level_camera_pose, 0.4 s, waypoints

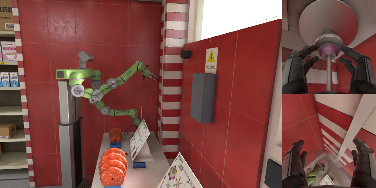R 99 170 1925, 48 55 68, 82 0 -58, 126, tips 18 -74 147, 18 74 147, -18 74 147, -18 -74 147. L 11 774 2021, 35 89 28, -59 -3 81, 58, tips 19 37 146, 18 -37 147, -18 -37 146, -18 37 146. Base. Camera 864, 0 17 98, 100 -1 0
R525543731548555568582500442126t500500500i500500500m500500500r500500500 L503693755535589528441497581058t500500500i500500500m500500500r500500500 B500500500

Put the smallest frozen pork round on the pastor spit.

L497682751535589528441498581067t500506500i500494500m500495500r500505500
